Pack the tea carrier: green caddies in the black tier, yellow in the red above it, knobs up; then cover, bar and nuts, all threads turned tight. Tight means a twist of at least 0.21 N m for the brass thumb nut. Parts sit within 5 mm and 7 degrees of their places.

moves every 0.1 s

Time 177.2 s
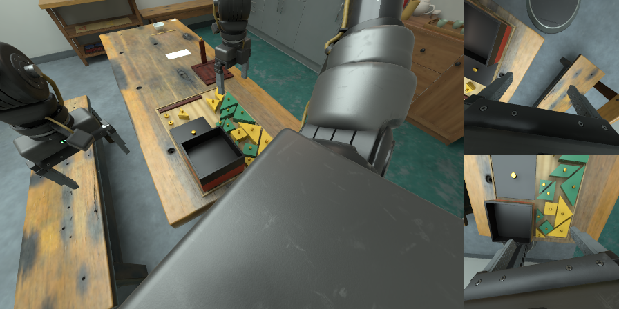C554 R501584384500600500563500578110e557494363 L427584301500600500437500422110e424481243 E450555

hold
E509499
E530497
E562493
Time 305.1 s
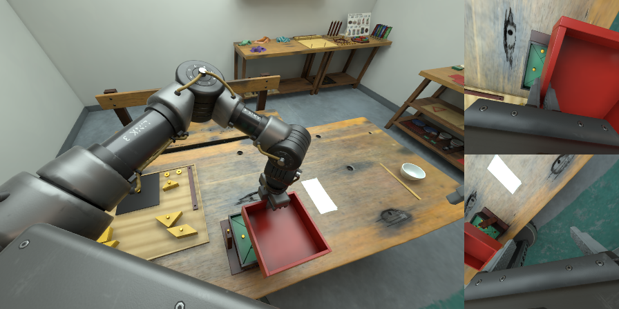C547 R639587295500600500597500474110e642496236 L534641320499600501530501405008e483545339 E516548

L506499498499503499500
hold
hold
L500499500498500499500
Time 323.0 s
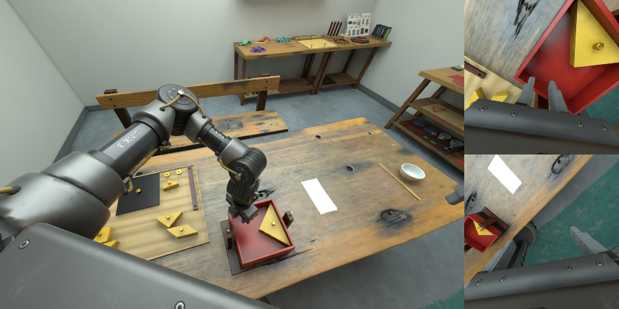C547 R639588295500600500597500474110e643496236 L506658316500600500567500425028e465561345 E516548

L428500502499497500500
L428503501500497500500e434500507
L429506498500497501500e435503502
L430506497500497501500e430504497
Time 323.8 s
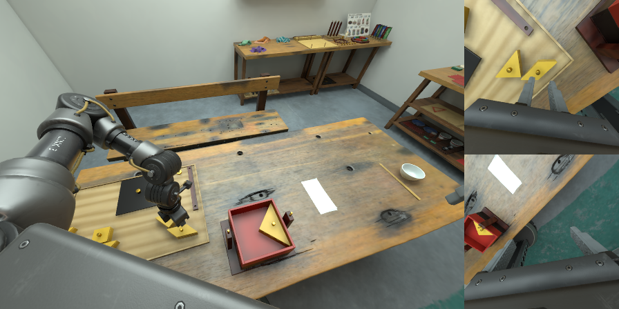C547 R639588295500600500597500474110e643496236 L448663312500600500573500431028e405564340 E516548

L429508489500497500500
L431508488500497500500
L430508486500497501500
L430508485500497500500
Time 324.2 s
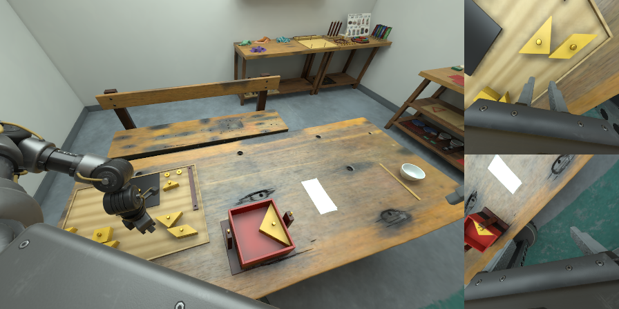C547 R639587295500600500597500474110e643496236 L420666307500600500576500434028e371564316 E516548

L431507483500497500500
L430507481500497500500
L431508480501497500500
L433508479501497500500
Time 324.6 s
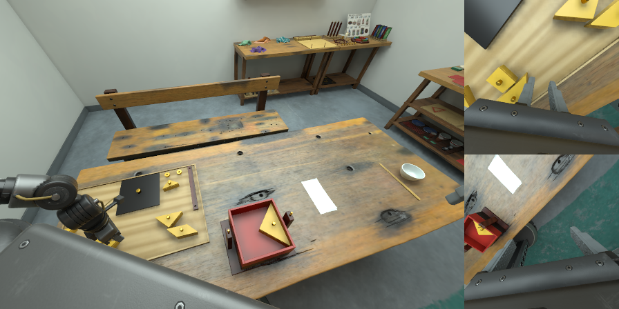C547 R639587295500600500597500474110e643496236 L396669300500600500578500438028e352557284 E516548

L437507479500497500500
L442507480500498500500
L452508483500498500500
L462508485e499490487
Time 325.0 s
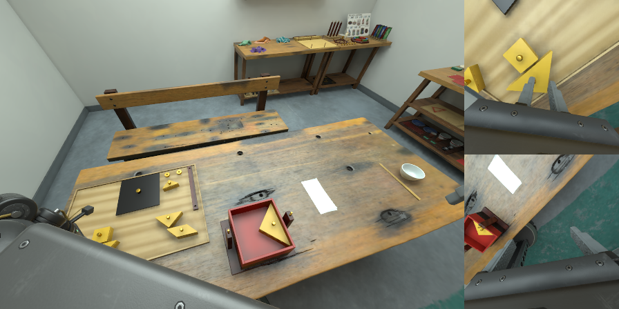C547 R639587295500600500597500474110e643496236 L370673291500600500581499441028e348551266 E516548

L475508490
L485507494500499501500
L493504498
hold
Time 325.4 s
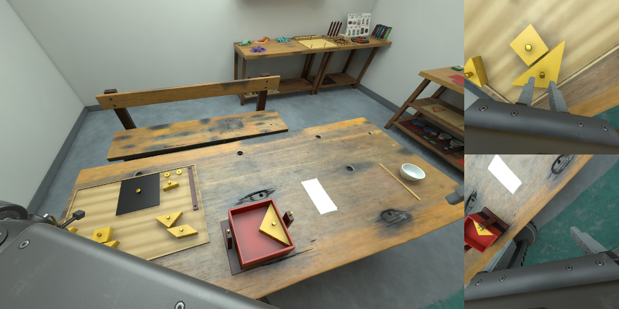C547 R639587295500600500597500474110e643496236 L365675288500600500581500441028e347549266 E516548

hold
hold
L500500500
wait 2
L500508500
L501516500e502508519
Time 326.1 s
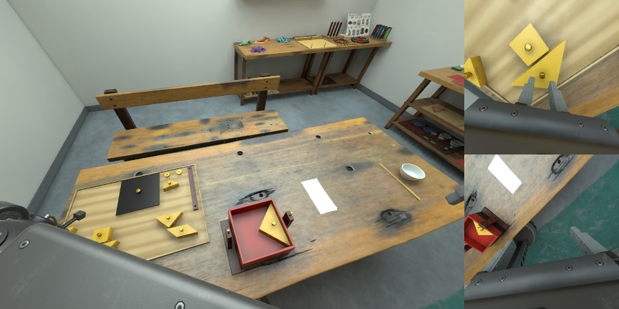C547 R639587295500600500597500474110e643496236 L365677288500600499581500441028e347550267 E516548

L501523501e504512527
L500524500e506514524
L500519500e504512517
L500512500501500499500e502508511
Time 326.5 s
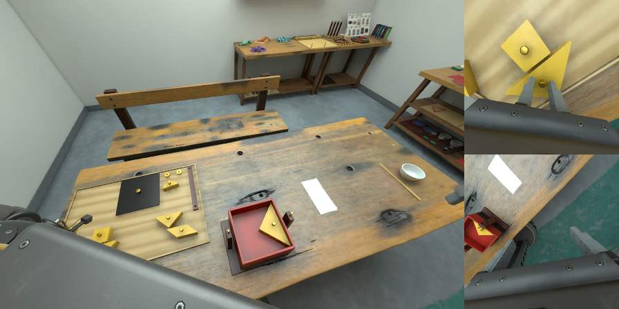C547 R639588295500600500597500474110e643496236 L365685288500600499581500441028e349555276 E516548

L500505499e501504506
hold
hold
hold
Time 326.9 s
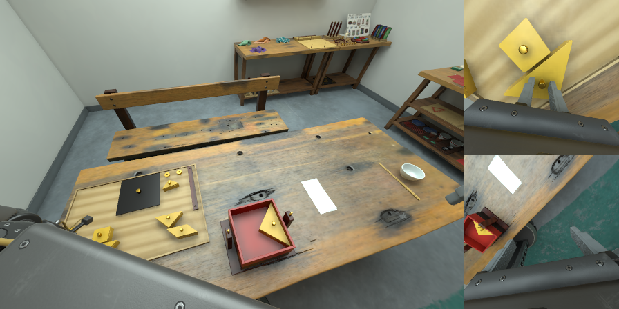C547 R639588295500600500597500474110e643496236 L365686288501600500581500441028e350556278 E516548

L500500501500500500472
hold
hold
hold
hold
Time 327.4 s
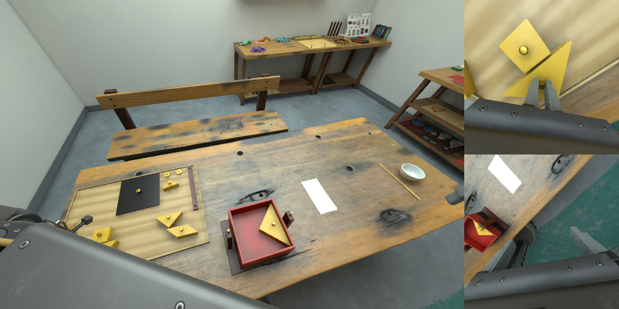C547 R639588295500600500597500474110e643496236 L365686289501600500581500441013e350556278 E516548

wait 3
L500494500
L500487500
L500477500
L502472500
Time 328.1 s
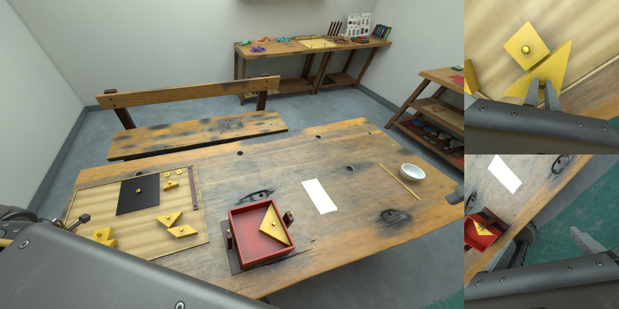C547 R639588295500600500597500474110e643496236 L365682289500600500581500441013e349552274 E516548

L506473502
L513478506
L524484512
L534486518
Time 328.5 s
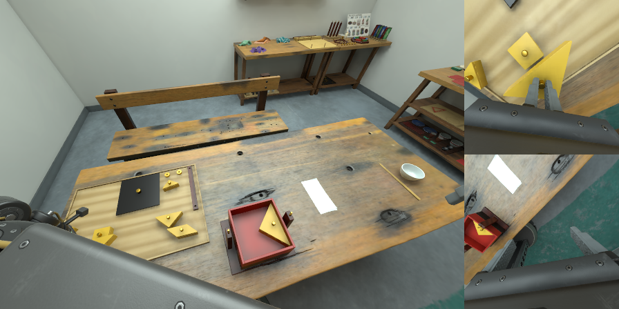C547 R639587295500600500597500474110e643496237 L370672291500600500581500442013e348548269 E516548

L546487523
L555487526
L563487527
L566487527
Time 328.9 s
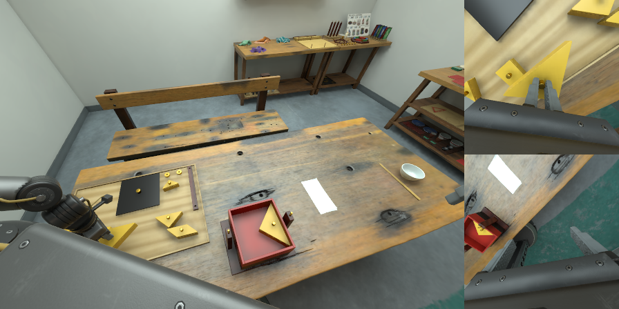C547 R639587295500600500597500474110e643496236 L387668300500600500581500442013e350554280 E516548

L568487526
L569487525e535530565
L569487522e546526570
L569487520e556519572
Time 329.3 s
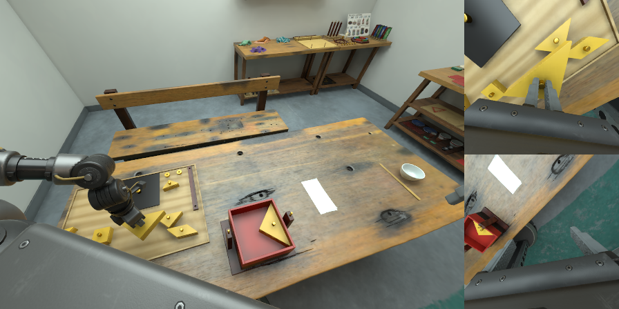C547 R639587295500600500597500474110e643496236 L418662312501600500581500441013e363566305 E516548

L570487517e566507573
L571486516e577491572
L570486514e584479565
L571486513e588474554
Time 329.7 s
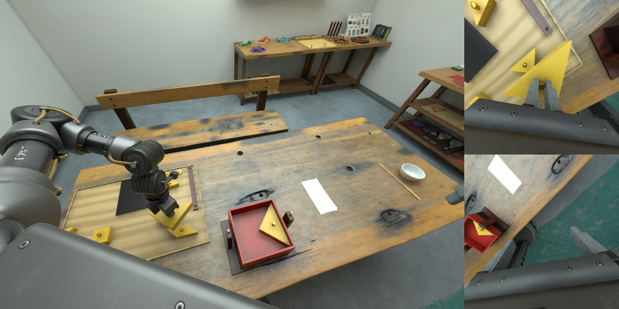C547 R639587295500600500597500474110e643496236 L446656319500600500581500441013e392564334 E516548

L570486510e585479539
L572486508
L571487505e579482519
L572489504e581481511
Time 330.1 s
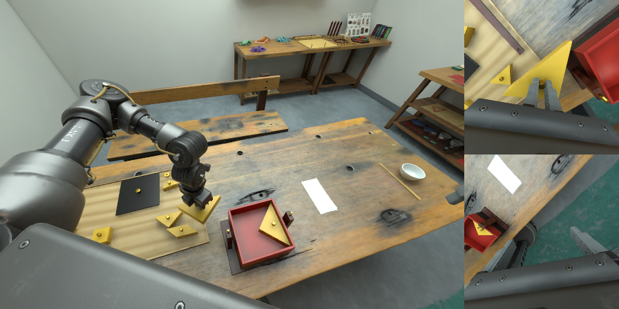C547 R639587295500600500597500474110e643496236 L475651323500600500581500442013e425557347 E516548

L573494503e577489504
L572499501500501500500e570500498
L569502499e566504493
L562502498e558502490
